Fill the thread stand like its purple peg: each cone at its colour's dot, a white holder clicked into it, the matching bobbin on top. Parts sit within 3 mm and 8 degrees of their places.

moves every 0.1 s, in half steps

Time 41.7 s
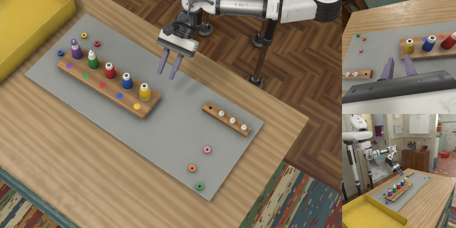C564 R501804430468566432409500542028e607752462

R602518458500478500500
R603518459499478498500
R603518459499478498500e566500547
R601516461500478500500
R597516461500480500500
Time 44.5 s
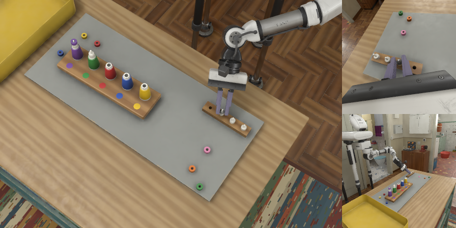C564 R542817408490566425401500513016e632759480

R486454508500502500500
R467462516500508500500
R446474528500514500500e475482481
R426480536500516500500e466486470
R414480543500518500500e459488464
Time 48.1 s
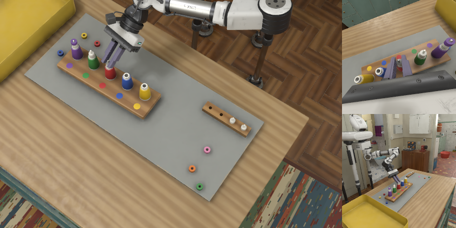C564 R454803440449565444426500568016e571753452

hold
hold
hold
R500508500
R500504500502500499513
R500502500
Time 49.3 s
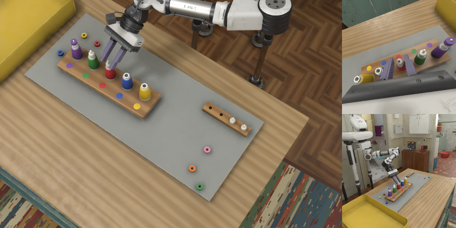C564 R455802440449565444426500568028e571753452

R516472510
R534464511500498500500
R554466503502494499500e546472510
R576486483502488499500e564482513
R591508466500482500500e578498515
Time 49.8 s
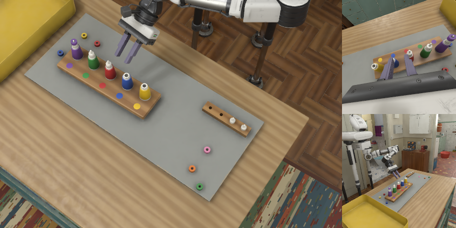C564 R469796440453566441422500563028e582748454

R597518461500480500500e580506518
R597518461500482500500e580504524
R597518461500482500500
R597518461500482500500
R597518461500480500500
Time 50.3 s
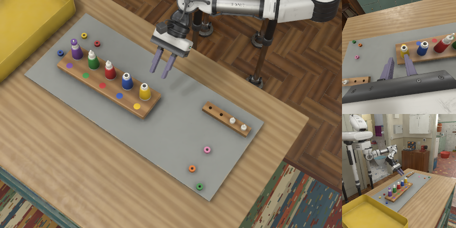C564 R496801429463565434412499548028e604750461

R596518460499480498500e570504537
R597518461500482497500e568504541
R599518460502482499500e569506545
R599518460500482500500e563506547
R597518461500480500500e557508547
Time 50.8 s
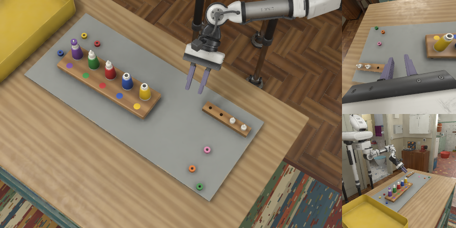C564 R523806419476566429405500532028e623752473

R595518463500480500500e556508548
R597516461500482500500e550504550
R594516464500482500500e544508546
R584514467500484500500e538506541
R564512475500488500500
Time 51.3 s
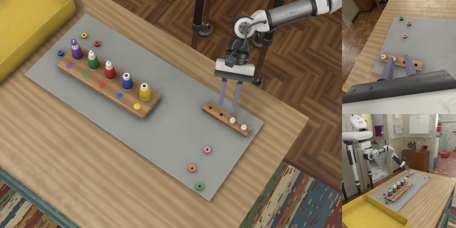C564 R548810409487566426401500516028e636754486

R543508484500492500500
R521504491
hold
hold
R498500501
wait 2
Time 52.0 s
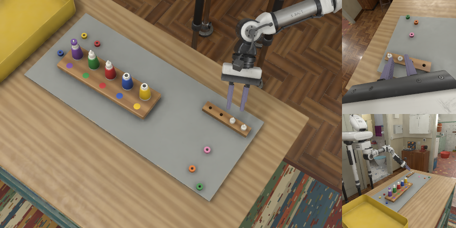C564 R552811408489566425401500514028e638755488

R499514493
R498530484
R497534480
R498532481
R499528483e490512487
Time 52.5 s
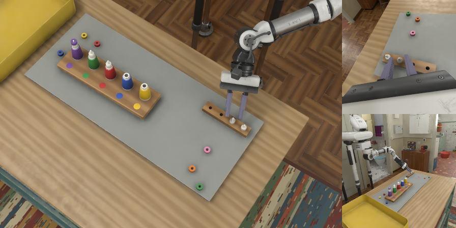C564 R551817404489566426401500514028e637760486

R499522486499500498472e491510489
R498514491e494506492
Re499508498
R500500500
hold
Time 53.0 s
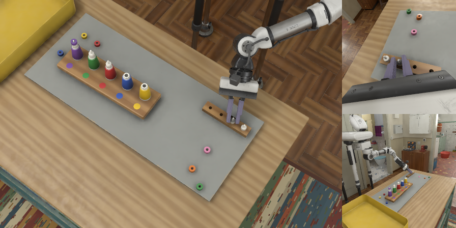C564 R551821402490566425401500514016e636762484

hold
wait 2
R500484500
R498466501
R494454505e498462501
R485452510
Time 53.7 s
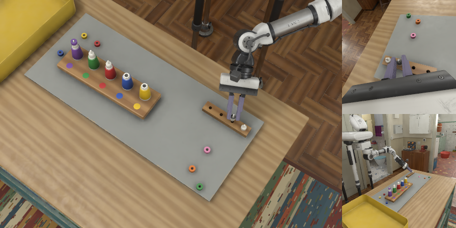C564 R550815403490565425401500514015e636758485

R459462519500506500500
R434474532501514502500
R417478540500518500500e471486470
R409476546500518500500e460480463
R403476549500518500500
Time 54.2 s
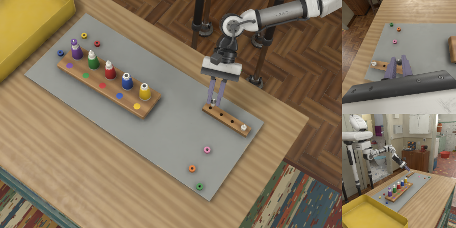C564 R532806411481566427403500526015e629752478

R405478547500518500500
R405478547500520500500e446488458
R406478549500520500500e443482461
R406476549501518502500
R406478549500518500500
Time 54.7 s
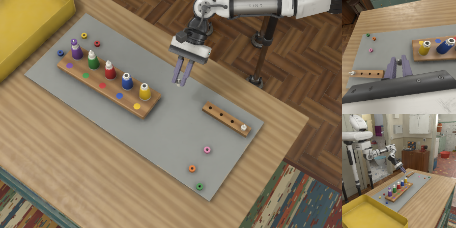C564 R506800424468566432409500542015e614749467

R406478549500518500500
R406476549500518500500e427486466
R409478546500518500500e426482472
R417480543500516500500e430486476
R436484532501512502500e449492484
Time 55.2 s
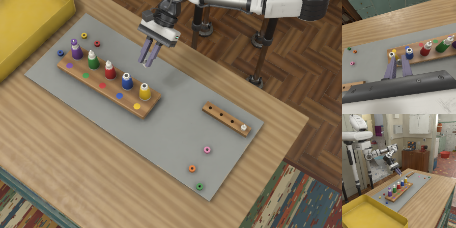C564 R481794437458566438417500556015e594746458

R458490521501508502500
R480494511
hold
hold
hold
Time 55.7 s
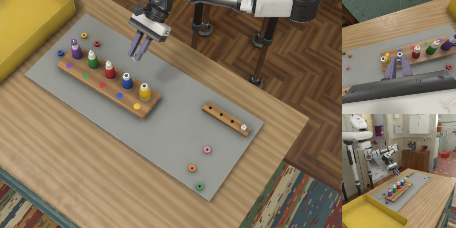C564 R475792440455566440419500559015e589745457

R490506487
R480510472
R473512463
R472514461
R479518473
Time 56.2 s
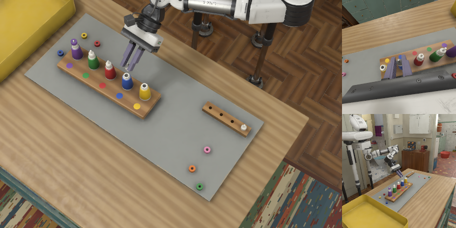C564 R469796432456566440419500559015e585748455

R489520486
R495522494
R500522497
R502522499
R500522500
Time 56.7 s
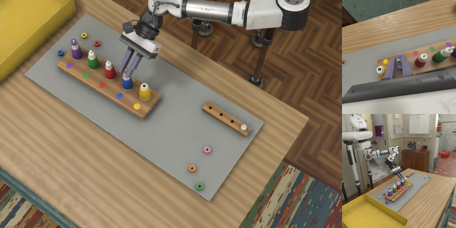C564 R468801431455566439419500559015e583752454

R500524500
R500524500
R500522500502500499500e497502500
hold
hold
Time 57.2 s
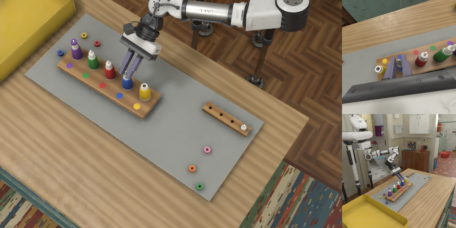C564 R468803431455565438419500559015e583752454

hold
R500508497
R500502497503500498513
hold
R500502500
hold
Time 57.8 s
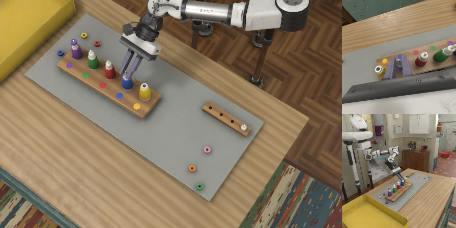C564 R468803431455566439419500559021e583752454

hold
hold
R501496502
R506482508
R516470513
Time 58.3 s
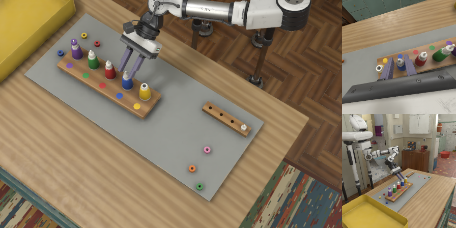C564 R469801432455566439419500559028e583751454

R536464510500496500500
R560470501500492500500
R582490484500486500500e566488522
R596510467500482500500e572496527
R601520461500480500500
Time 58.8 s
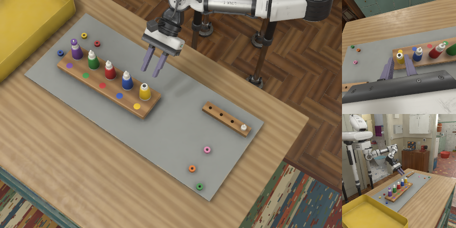C564 R490797428463566434413500550028e598747459

R601522461500480500500
R601520461500480500500
R601518461500480500500e571506541
R601520461500480500500e565502543
R601520461500480500500
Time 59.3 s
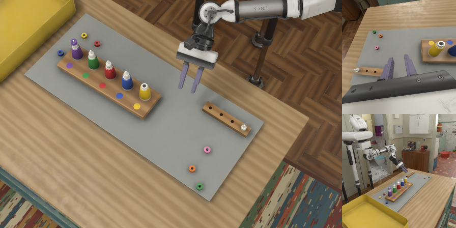C564 R518803418475565429405499532028e619750470

R601520461502480499500
R603520459500480497500e554508546
R601520461499480498500e549508546
R600518462500480500500e543506545
R598518463500480500500e539508543
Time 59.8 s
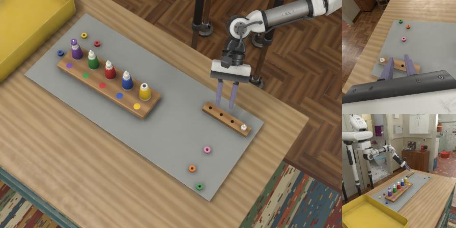C564 R546808407489566426401500514028e633753482

R591516466500482500500e534506540
R569512474500486500500
R545508482500490500500
R522506493
hold
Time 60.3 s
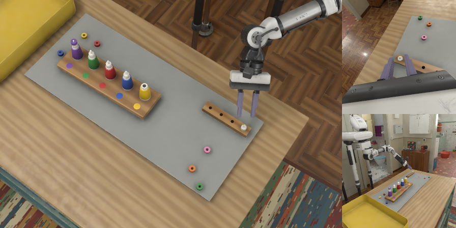C564 R559811402496566425400500505028e639755489

R500500500
hold
R499502498
R501514492
R499528483
R499532480
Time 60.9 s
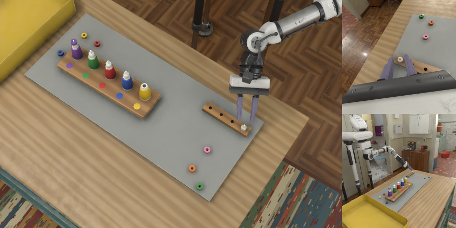C564 R559815400496566425400500505028e638757488

R498532481
R499526483e490514487
R499522486500500500472e491508489
R501514492
R499506498
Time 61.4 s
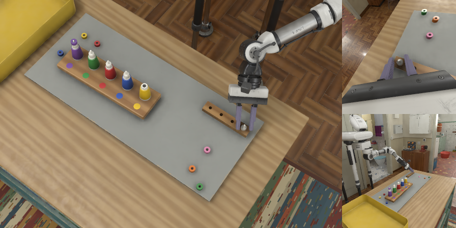C564 R559821396496566425400500505028e637761485

hold
hold
hold
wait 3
R500484500
R500466500
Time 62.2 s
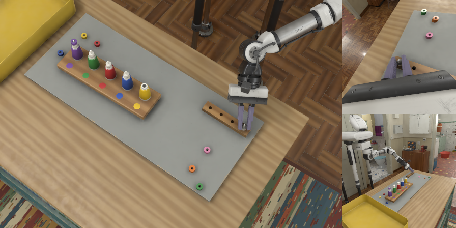C564 R559819396496566425400500505015e637761485

R495456504
R486454508
R465462517500506500500e492474493
R443472528500512500500e486478486
R425478537500516500500e476484476
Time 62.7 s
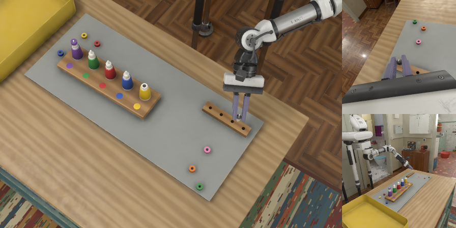C564 R552809400493566425400500509015e635754484

R415478541500518500500e473484473
R408476545500518500500e465486466
R408476548500518500500e461488464
R409476546500518500500e459486464
R411478545500518500500e456486464
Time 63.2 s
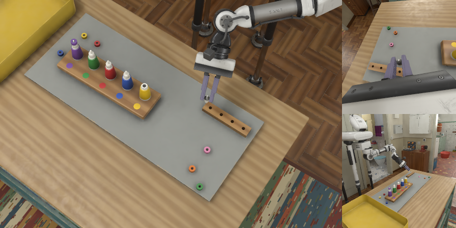C564 R527802412481566427403500526015e625750475

R411478545500518500500e450486463
R409476546500518500500e445486462
R409476546500518500500e440486463
R409476546500518500500e440484466
R415478544500516500500
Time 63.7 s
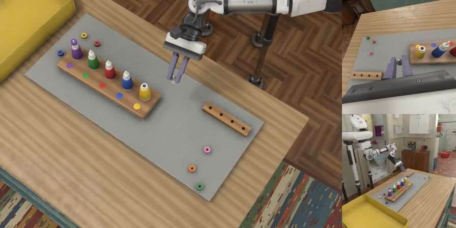C564 R502796425469566431409500542015e610746465

R423480538501516502500
R441484529501512502500
R462490520500508500500
R480494511
hold
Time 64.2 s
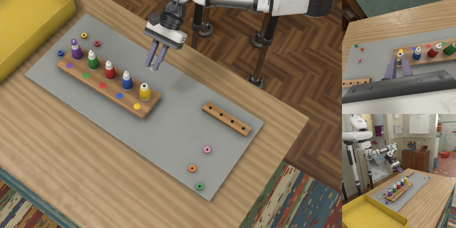C564 R488792432463566435413500550015e599744460

hold
hold
hold
R492506486
R483510472
R477514462
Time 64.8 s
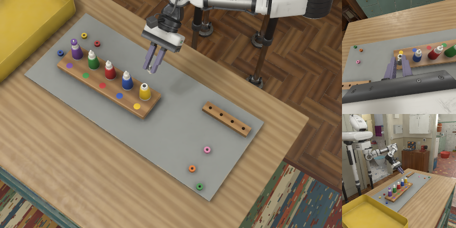C564 R486793429463566435413500550015e598745459

R476516460e481512489
R484518470498500501500e484508492
R491520482
R495522494
R499524498
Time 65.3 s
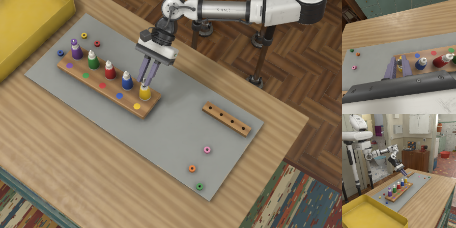C564 R483799422462566434413500550015e594749457

R500522500
R500520500
R500522500
R500524500
R500522500
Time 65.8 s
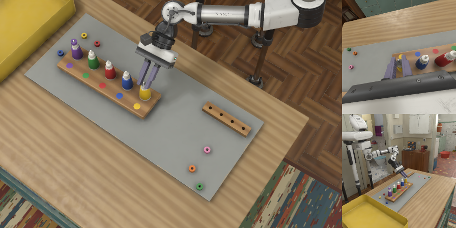C564 R482803422462564434413500550015e594752457

hold
hold
R502510499
R502504499504500499513
R499502498
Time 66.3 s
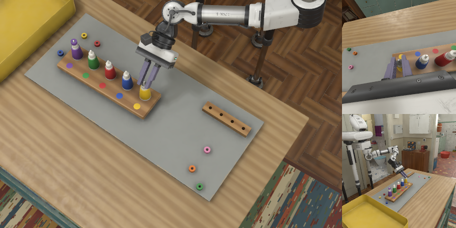C564 R483803422462565434413500550015e594752457

hold
R500502500502500499500
hold
hold
R501496502
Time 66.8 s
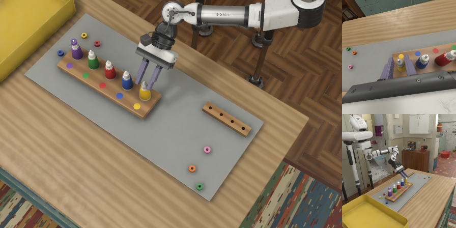C564 R483803422462565435413500550028e594752457

R505486506
R510472510500500500504
R524462499500498500500
R536460481500496500500e532472518
R544476450500492500500e535480518
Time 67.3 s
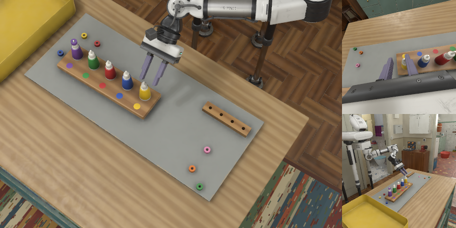C564 R488795421463566434413500549032e599747459

R549494423500492500500
R550504412498490501500
R552502411498490501500
R553500412498490501500
R551500413497490500500
